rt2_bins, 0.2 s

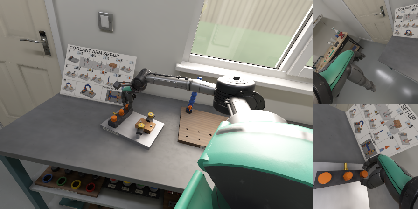R 579 -508 71, -1 -1 -100, 95 -32 -1, 30, tips 15 24 124, 24 69 125, 7 69 125, -10 41 65, -22 39 59. L 555 -38 489, 0 0 -100, -100 0 0, 96, tips 15 12 123, 21 -106 124, 4 -106 125, -13 -107 122, -28 -104 102. Base. Head -53 26. Camera 135 -74 487, 45 -72 -53, -79 -60 14

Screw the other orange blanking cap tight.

0 128 128 128 127 127 186 177 128 128 128 128 128 128 128 128 128 128 128 128 128 128 128 128 128 128 128 128 128 0 128 128 128 128 128 128 128 128 128 128 128 128 128 128 128 128 128 128 128 128
